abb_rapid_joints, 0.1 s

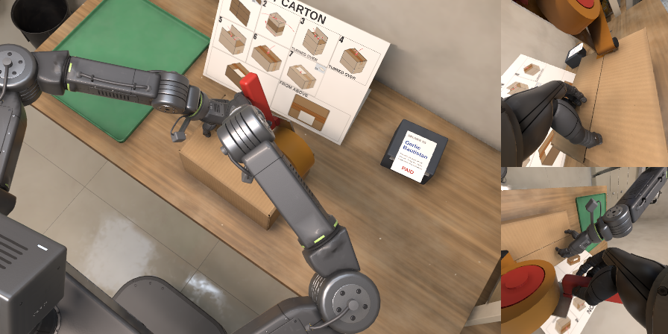R joints 93 29 -71 103 -106 78 142, 550 -33 324, 65 -24 -72, -3 94 -35, 16, tips 14 22 104, 22 50 105, 3 52 105, -11 52 103, -22 60 91. L joints 93 38 -104 98 82 -40 15, 551 66 136, 0 -1 -100, -65 76 -1, 61, tips 12 -2 104, 17 -75 105, 3 -77 105, -11 -78 102, -23 -79 90. Torso joints 707. Base. Camera 192 -275 1182, 29 21 -93, 59 -81 0
T_ROB_R: MoveAbsJ [93.3,29.2,-71.2,102.9,-106.0,78.5,141.6], vmax, fine, tool0;
T_ROB_R: g_MoveTo 16.2;
T_ROB_R: Set_thumb [14.4,22.1,104.0];
T_ROB_R: Set_index [21.7,50.1,105.0];
T_ROB_R: Set_middle [3.1,51.8,105.0];
T_ROB_R: Set_ring [-10.9,52.5,102.9];
T_ROB_R: Set_little [-22.3,59.6,91.3];
T_ROB_L: MoveAbsJ [93.3,38.5,-104.5,98.4,81.7,-40.5,14.9], vmax, fine, tool0;
T_ROB_L: g_MoveTo 61.4;
T_ROB_L: Set_thumb [12.1,-1.7,104.0];
T_ROB_L: Set_index [17.2,-74.7,105.5];
T_ROB_L: Set_middle [3.1,-76.6,104.7];
T_ROB_L: Set_ring [-10.7,-77.7,102.3];
T_ROB_L: Set_little [-22.9,-79.1,90.2];
Set_torso [707.2];
Set_base [0.0,0.0,0.0];

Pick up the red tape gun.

T_ROB_R: MoveAbsJ [92.7,29.5,-70.8,102.7,-106.1,78.0,141.4], vmax, fine, tool0;
T_ROB_R: g_MoveTo 1.6;
T_ROB_R: Set_thumb [20.7,62.0,82.9];
T_ROB_R: Set_index [16.9,29.5,94.8];
T_ROB_R: Set_middle [3.1,44.7,101.4];
T_ROB_R: Set_ring [-10.2,43.7,99.5];
T_ROB_R: Set_little [-21.1,59.7,91.3];
T_ROB_L: MoveAbsJ [92.5,38.1,-104.9,97.5,81.6,-40.1,14.5], vmax, fine, tool0;
T_ROB_L: g_MoveTo 62.0;
T_ROB_L: Set_thumb [13.0,-2.6,104.3];
T_ROB_L: Set_index [17.3,-77.1,105.4];
T_ROB_L: Set_middle [3.4,-76.8,105.1];
T_ROB_L: Set_ring [-10.7,-78.2,102.3];
T_ROB_L: Set_little [-22.9,-79.2,90.5];
Set_torso [706.4];
Set_base [0.0,-0.1,0.0];
